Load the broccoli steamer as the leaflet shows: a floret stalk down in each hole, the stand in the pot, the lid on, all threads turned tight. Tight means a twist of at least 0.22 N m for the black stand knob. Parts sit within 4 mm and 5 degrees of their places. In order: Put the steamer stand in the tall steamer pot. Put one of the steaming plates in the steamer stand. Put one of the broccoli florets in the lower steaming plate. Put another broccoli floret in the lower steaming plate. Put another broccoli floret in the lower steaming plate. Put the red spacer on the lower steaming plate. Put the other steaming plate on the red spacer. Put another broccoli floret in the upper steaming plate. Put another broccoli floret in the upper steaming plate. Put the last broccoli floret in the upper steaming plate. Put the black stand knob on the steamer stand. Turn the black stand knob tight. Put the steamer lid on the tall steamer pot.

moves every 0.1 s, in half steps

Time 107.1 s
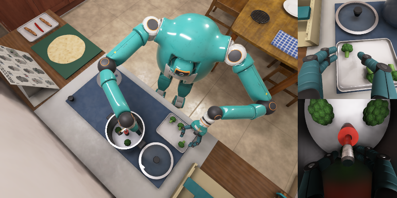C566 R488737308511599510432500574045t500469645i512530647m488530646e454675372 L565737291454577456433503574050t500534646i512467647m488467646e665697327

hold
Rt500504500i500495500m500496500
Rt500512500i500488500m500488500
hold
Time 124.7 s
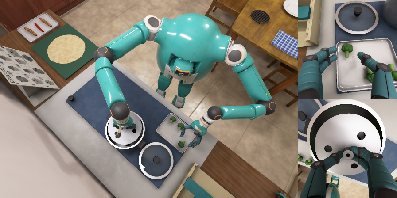C566 R478707302498600500402499518015t500483645i512515646m488515646e455657372 L565737291454577456433503574050t500534646i512467647m488467646e665697327

R500530502
R500516502
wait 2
R500500502
Rm500484495
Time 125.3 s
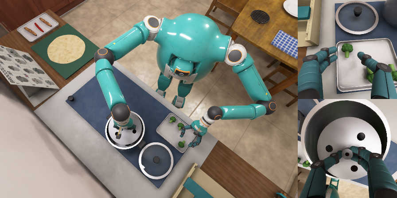C566 R478710302498600500402498518015t500482645i512514646m488514645e454659372 L565737291454577456433503574050t500534646i512467647m488467646e665696328

R500502500492498497500
R500506498484496497500
R498512496476496496500
R498512496474494496500
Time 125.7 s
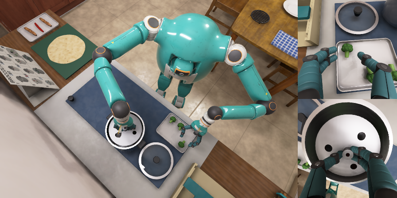C566 R478711301500600490401501516015t500483645i512515646m488514646e451660375 L565737291454577456433502574050t500534646i512467647m488467646e665697328

R498514498482496497500
R500516498490498497500
R502512498
R500508500
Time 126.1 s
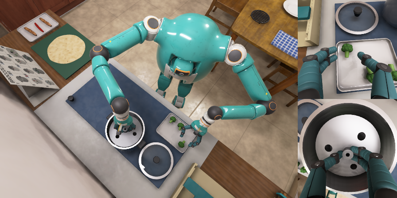C566 R478715300502598481401504513015t500483645i512515646m488514646e447663379 L565737291454577456433503574050t500534646i512467647m488467646e665696328

hold
hold
hold
R500510500 L496506496
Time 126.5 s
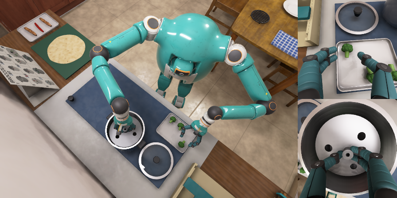C566 R478715300502598481401504513015t500483645i512515646m488514646e447663379 L565737291454577456433503574050t500534646i512467647m488467646e665696327

R500522500 L493514491
R500530500 L485524487
R500530500 L481530483
R500524500 L483528483
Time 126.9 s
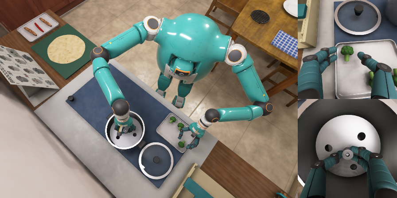C566 R478721300502598481401504513015t500483645i512515646m488514646e447665379 L562742288454578456433503575050t500534646i512467647m488467646e662700327

R500514500 L487524485
R500504500 L491516491
L492510495
L496504498
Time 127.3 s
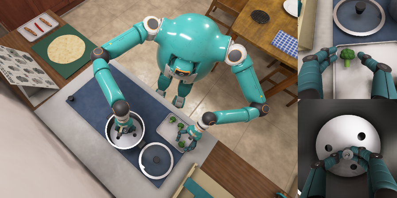C566 R478723300502598482401504513015t500483645i512515646m488514646e447666379 L560745286454577456433503575050t500534646i512467647m488467646e660702326

hold
hold
R500500500t500512496i500491497m500491497 Lt500491500i500508500m500508500
Rt500499500i500499500m500499500 Lt500488500i500512500m500512500
Rt500499500i500501500m500501500 Lt500487500i500512500m500512500
